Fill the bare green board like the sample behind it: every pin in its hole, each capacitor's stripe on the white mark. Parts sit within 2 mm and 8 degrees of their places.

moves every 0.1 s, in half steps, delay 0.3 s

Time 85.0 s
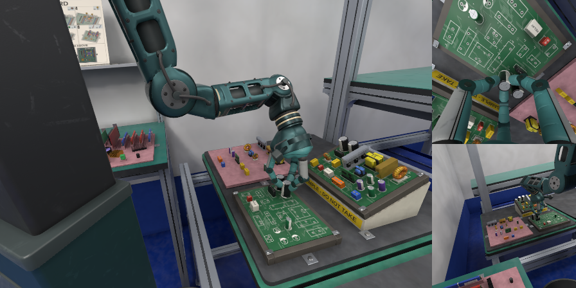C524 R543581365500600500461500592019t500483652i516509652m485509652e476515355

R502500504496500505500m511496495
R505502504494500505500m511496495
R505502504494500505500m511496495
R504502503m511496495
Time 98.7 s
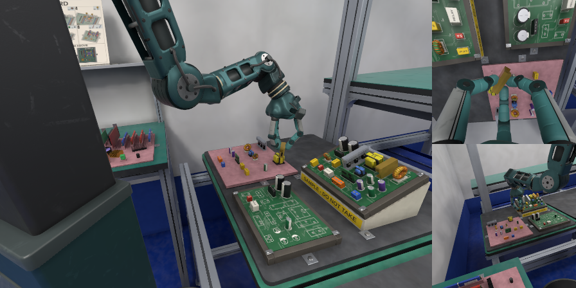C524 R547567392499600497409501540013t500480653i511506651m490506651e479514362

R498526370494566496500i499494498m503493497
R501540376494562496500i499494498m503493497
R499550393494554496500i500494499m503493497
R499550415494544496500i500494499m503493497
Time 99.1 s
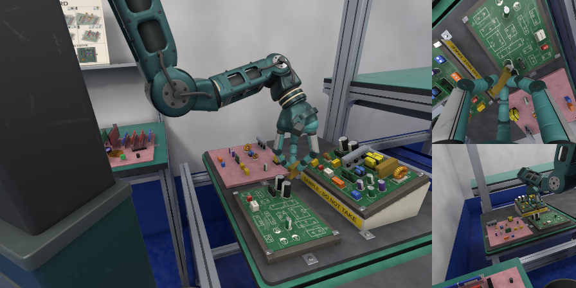C524 R547569364499600494439504579013t500480653i511506651m490506651e476515355

R500536448496526497500i500494499m503493497
R501520475497512499500i499494498m503493497
R502512490i499494498m503493497
R501508497i499494498m503493497
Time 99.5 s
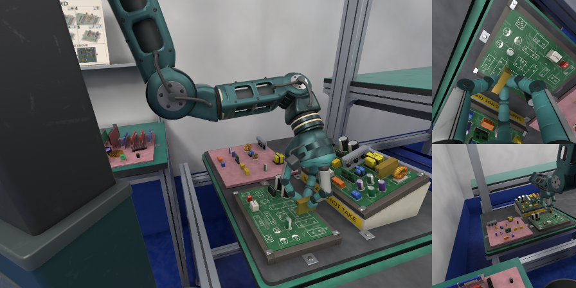C524 R546579343499600492471508595013t500480653i511507651m490506651e477515352

Ri500494499m503493497
Ri500494499m503493497
Ri500494499m503493497
Ri499494498m503493497
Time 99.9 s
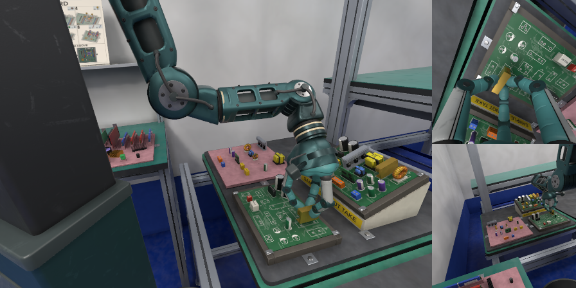C524 R547581341499600491473508596013t500480653i511506651m490506651e479515351

Ri499494498m502493497
Ri499494498m502493497
Ri500494499m503493498
R500500500500502500500i500494499m503493498
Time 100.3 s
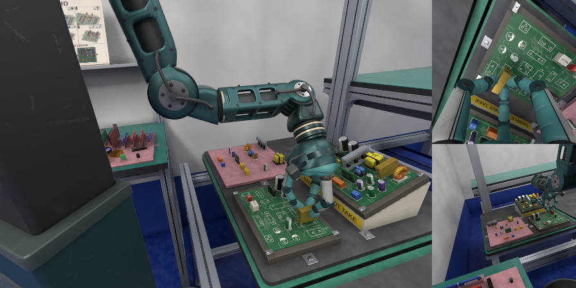C524 R547581341499600491473508596013t500480653i511506651m490506651e478515351

Ri500494499m503493498
Ri499494499m503493497
Ri499494499m503493497
R500502500i499494499m503493497
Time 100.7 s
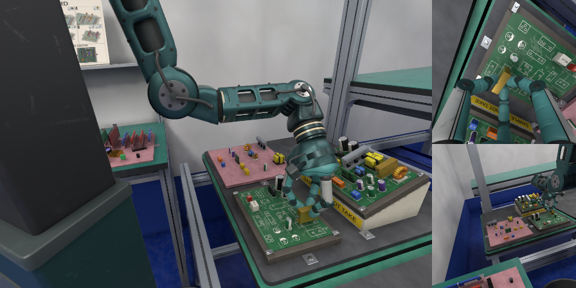C524 R547581341499600491474508596013t500480652i511507651m489506652e479515351

R500504500i499494498m503493497
R500506500i499494498m503493497
Ri499494498m503493497
R500504500i500494498m503493497
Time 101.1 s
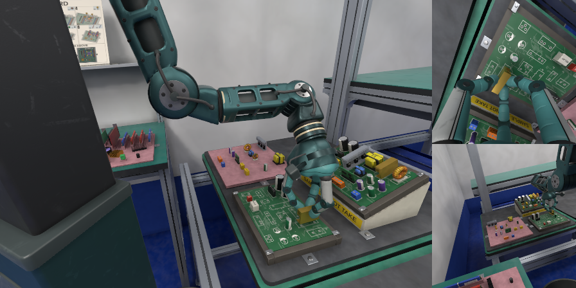C524 R547582341499600491474508596013t500480653i511506651m490506652e479515351

R500504500i500494498m503493497
Ri500494498m503493497
Ri500494499m503493497
Ri500494499m503493497
